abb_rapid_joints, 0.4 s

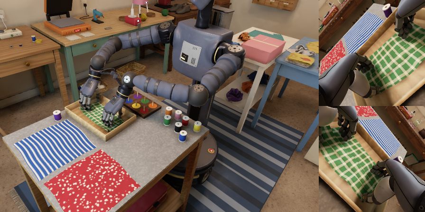R joints 65 46 -67 92 61 -65 24, 612 -216 803, -8 -3 -100, 94 34 -8, 64, tips 15 9 124, 21 88 126, 4 88 125, -13 87 122, -27 88 109. L joints 77 9 -84 78 48 -76 65, 608 -50 803, -9 1 -100, -99 11 9, 53, tips 15 -13 124, 21 -81 125, 4 -82 125, -13 -82 122, -28 -83 109. Torso joints 573. Base. Camera 1101 669 1525, -61 -53 -59, -69 72 7
T_ROB_R: MoveAbsJ [64.8,46.3,-66.6,92.1,60.6,-65.1,23.8], vmax, fine, tool0;
T_ROB_R: g_MoveTo 64.3;
T_ROB_R: Set_thumb [14.6,8.5,124.3];
T_ROB_R: Set_index [21.4,87.5,125.5];
T_ROB_R: Set_middle [3.7,88.1,124.9];
T_ROB_R: Set_ring [-13.0,86.6,121.7];
T_ROB_R: Set_little [-27.4,88.2,109.3];
T_ROB_L: MoveAbsJ [76.7,8.7,-84.2,77.6,47.6,-76.2,65.5], vmax, fine, tool0;
T_ROB_L: g_MoveTo 53.3;
T_ROB_L: Set_thumb [15.1,-13.1,124.3];
T_ROB_L: Set_index [20.8,-81.0,125.4];
T_ROB_L: Set_middle [3.8,-81.7,125.0];
T_ROB_L: Set_ring [-12.9,-81.6,121.6];
T_ROB_L: Set_little [-27.8,-83.3,109.4];
Set_torso [572.7];
Set_base [0.0,0.0,0.0];

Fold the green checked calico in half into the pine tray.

T_ROB_R: MoveAbsJ [61.2,49.3,-65.8,96.4,55.6,-58.6,26.9], vmax, fine, tool0;
T_ROB_R: g_MoveTo 69.1;
T_ROB_R: Set_thumb [14.7,6.6,124.3];
T_ROB_R: Set_index [21.3,88.3,124.7];
T_ROB_R: Set_middle [3.8,91.4,124.7];
T_ROB_R: Set_ring [-12.9,88.3,121.7];
T_ROB_R: Set_little [-27.4,90.2,109.3];
T_ROB_L: MoveAbsJ [75.3,10.5,-86.1,82.5,40.5,-74.7,70.6], vmax, fine, tool0;
T_ROB_L: g_MoveTo 58.4;
T_ROB_L: Set_thumb [15.4,-12.2,124.3];
T_ROB_L: Set_index [20.7,-86.0,125.3];
T_ROB_L: Set_middle [3.9,-84.2,125.2];
T_ROB_L: Set_ring [-12.9,-82.4,121.6];
T_ROB_L: Set_little [-27.7,-83.7,109.4];
Set_base [0.1,0.0,0.0];
